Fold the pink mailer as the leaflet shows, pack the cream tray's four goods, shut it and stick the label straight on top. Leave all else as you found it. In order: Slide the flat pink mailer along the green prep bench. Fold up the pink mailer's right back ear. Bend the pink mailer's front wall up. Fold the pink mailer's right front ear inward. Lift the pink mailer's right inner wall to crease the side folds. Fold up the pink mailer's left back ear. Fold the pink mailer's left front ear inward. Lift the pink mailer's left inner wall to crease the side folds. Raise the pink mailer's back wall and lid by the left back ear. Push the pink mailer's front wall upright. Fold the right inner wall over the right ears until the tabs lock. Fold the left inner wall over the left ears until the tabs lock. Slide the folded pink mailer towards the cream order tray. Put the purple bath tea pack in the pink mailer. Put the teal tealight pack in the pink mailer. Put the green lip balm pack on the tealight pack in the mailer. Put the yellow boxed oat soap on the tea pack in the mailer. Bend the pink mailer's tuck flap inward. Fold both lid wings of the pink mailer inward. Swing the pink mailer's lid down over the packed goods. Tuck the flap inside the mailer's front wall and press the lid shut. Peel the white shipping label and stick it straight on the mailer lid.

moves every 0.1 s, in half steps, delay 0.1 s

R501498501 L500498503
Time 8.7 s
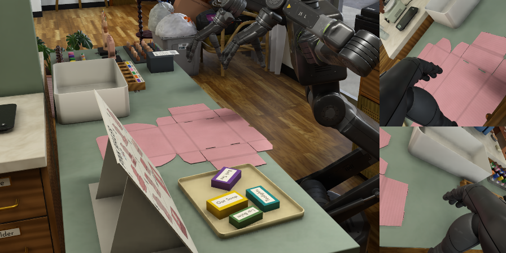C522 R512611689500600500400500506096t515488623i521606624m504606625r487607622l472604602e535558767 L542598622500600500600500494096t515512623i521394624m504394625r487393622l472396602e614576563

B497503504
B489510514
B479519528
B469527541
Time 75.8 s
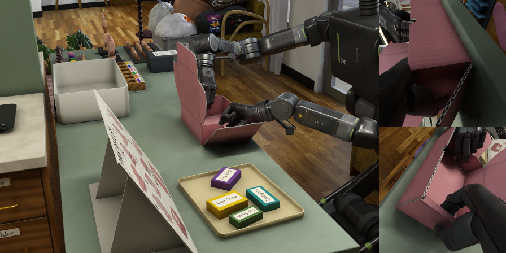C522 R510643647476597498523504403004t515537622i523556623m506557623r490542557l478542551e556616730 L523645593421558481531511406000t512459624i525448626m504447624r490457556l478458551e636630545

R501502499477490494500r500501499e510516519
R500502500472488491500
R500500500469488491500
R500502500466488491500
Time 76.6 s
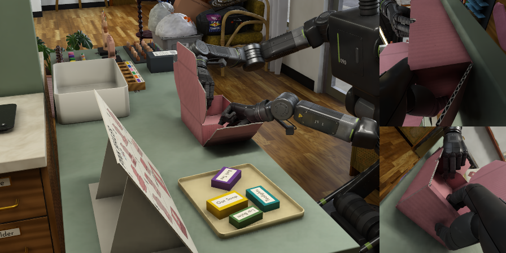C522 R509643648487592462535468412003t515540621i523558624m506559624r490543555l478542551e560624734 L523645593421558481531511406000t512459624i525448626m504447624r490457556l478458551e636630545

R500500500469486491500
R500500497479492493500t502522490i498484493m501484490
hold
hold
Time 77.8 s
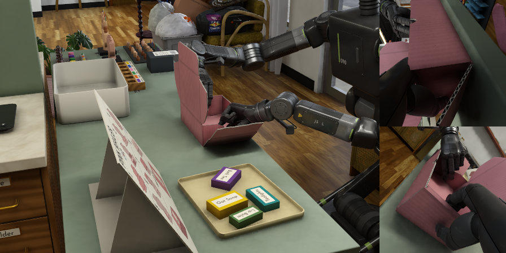C522 R510643648493595471531474408004t513539622i522558624m506559624r490542554l478542550e558620731 L523646592422559481532511406000t512459624i525448626m504447624r490457556l478458551e635630545

R502504490538508493500t503517493i499490496m499487493
R503514492541506491500t503519493i499490496m498486493e479456459
R501522496538504488500t503519493i499491497m498488494
R501532499526502492500t504519493i499493498m499489495
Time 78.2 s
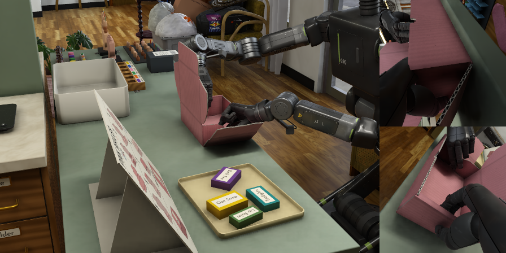C522 R510643647495600494526495403004t513538623i523556623m506557623r490543554l478542550e555613726 L523646592422559481532511406000t512459624i525448626m504447624r490457556l478458551e635630545

R501540504511500495500t504519493i499495498m500491496
R500544508t505520492i499495498m501494498
R500548508t505519493m500495499
R500548508t505518494i499496499
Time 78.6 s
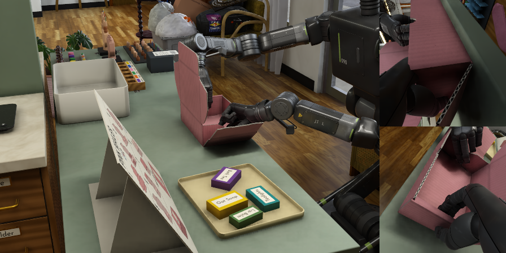C522 R510643647496600503526504403004t512536623i523555623m506556622r490543554l478542550e553610722 L523646592422559480532511406000t512459624i525448626m504447624r490457556l478458551e635630545

hold
Rt504517494i499497499m500496499
hold
Rt504516495i500498499m500497499
R498536507t504515495 L499520499497502503500t504480492i497510496m501508496
R499522504503500492500 L500508500t500499500i500501500m500501500
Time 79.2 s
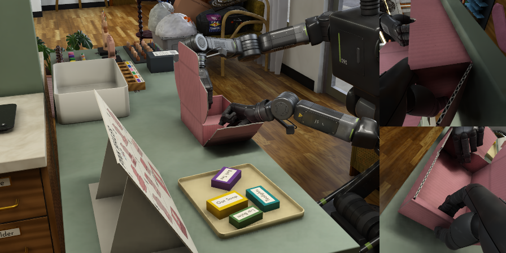C522 R510644647495600504526505404005t513535623i523555623m506556623r490543553l478542550e553610722 L523646592422559480532511406000t512459624i525448626m504447624r490457556l478458551e635630545

R499514501 L500500500t500501500i500499500m500499500
R499512501 L499494501t500501500i499498500m499498500
R501510501 L499472499500500497500t500501499i500498499m499498499
R501508501t503516495 L500438500505500482500t500501499i500497499m499497499
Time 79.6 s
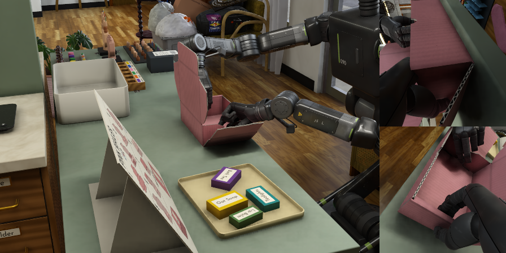C522 R510644647496600505526506404005t514535623i523555623m506556623r490543554l478542550e553610721 L523644592423561481532510406002t512462625i525446626m504444625r490457556l478458551e634629545

R501504501 L501418499513500470500t501508499i500491499m500491500r500502503l500502502
R501496501i499497499 L506422497520502469500t502513500i499486500m501486501r500501503l501502503
R503494503t503514495i499496499 L509434489524502471500t502513500i499487500m502487501r500502506l501502506
L510442485526502472500t502508500m502493500r500500504
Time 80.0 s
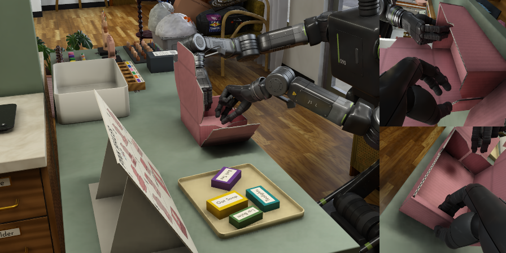C522 R510643647497600505526506404005t514537623i523557624m506557624r490543555l478542551e553610721 L524630592435575488533514407022t513471624i525435625m504433625r490458559l479460554e628621544

Rt502512496 L512450480526502472500m502499500r500500502
R501498501t502511496 L514458478526502472500r500500502l500500502
Rt502510496i499496498 L520468469526502472500r500500502l500500502e494476494
Rt502510497m500496499 L532476458526502472500
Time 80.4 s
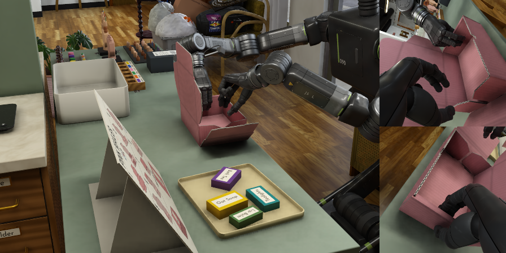C522 R510643647498600505526505404005t514536623i523557624m506557624r490543555l478542551e553609721 L528621587454589507536526410031t515477624i524430625m507430625r490459564l479461558e625614543

L542482443526502472500r500500502
Rt502512496i499495499m500495498 L549486430526502472500
Rt502513496 L548490426526502472500r500501501
Rm499494498 L541494427524502471500r500501501
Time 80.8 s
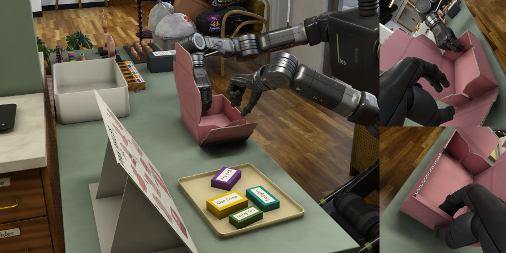C522 R510643647498600505526505404005t514536624i523557624m507557624r490543555l478542551e553609721 L538617574472593525541535416032t515477624i524430625m507430625r490459565l479461559e629611540

L526502430522504479500
Rt501511496m499495498 L512514438520508495500
Rt501509498i500496499m500497499 L504526446518510505500
Rt501507498i500498499m500498499 L502538456515510507500
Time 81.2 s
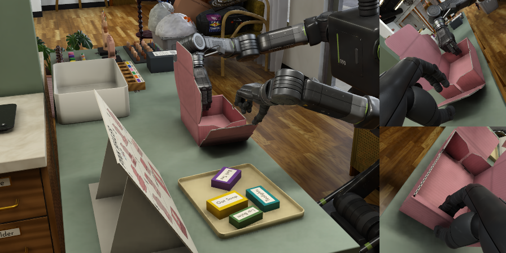C522 R510643647498600505526505404005t514536624i523556624m506556624r490543555l478542551e553609721 L542619562481590539540543419032t515477624i524430625m507430625r490460566l479461559e628611540

Rt501506498 L502548470515508507500
Rt501504499i500499500m500499500r499500501l501500501 L500554489515504507500
Rt501503499r499500502 L497560503517502509500e496528515
Rt500504499m500498499l501499502 L494568511517502509500e491530520
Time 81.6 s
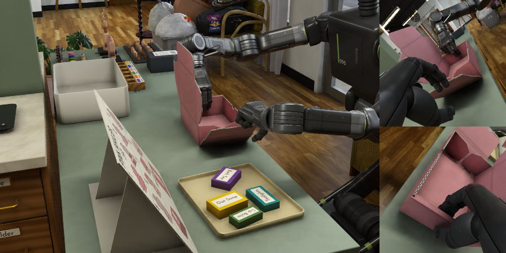C522 R510643647498600505526505404007t514535624i523557625m506557625r490543556l478542551e553609721 L541631557477583552533556424032t515477624i524430625m507430625r490460566l479461559e626617543

Rt500504499m500498499r500499502 L497556511513502504500
Rr500499502l500499502 L500530508
Rt500503499m500499500r500499502 L501504504501500501500
Ri500499500r500499503l501500502
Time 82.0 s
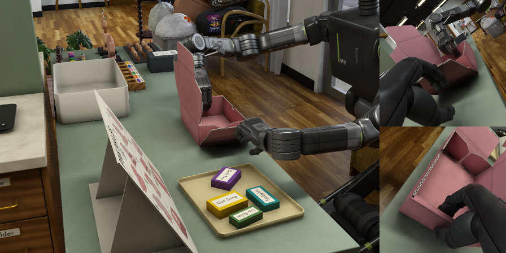C522 R510643647498600505526505404007t514535624i523557625m506557624r490542558l478540553e553609721 L541638559476579557531562428032t515477624i524430625m507430625r490460566l479461559e625620545

Rt501503500i500500499r500499503l501500502
Rt501502500m500499500r500499503l501499502
Ri500501500r500500503l500499502
R501500504i500500501m500499500
R503502506i500500501m500500499r500500503l500500502 L500496503
